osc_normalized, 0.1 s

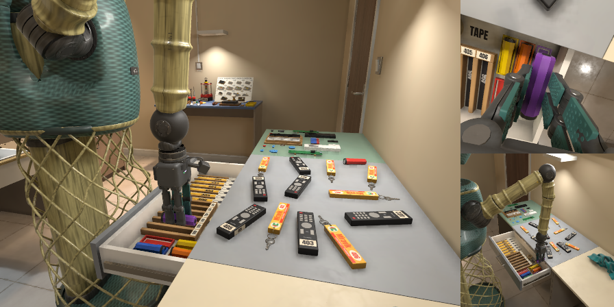R 461 -418 854, 1 1 -100, -16 -99 -1, 26. Base. Camera 661 -1015 1214, -10 94 -31, 99 10 -1

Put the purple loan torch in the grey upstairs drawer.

[-0.002, -0.005, -0.140, 0.000, 0.000, 0.000, 0.70, 0.000, 0.000, 0.000]
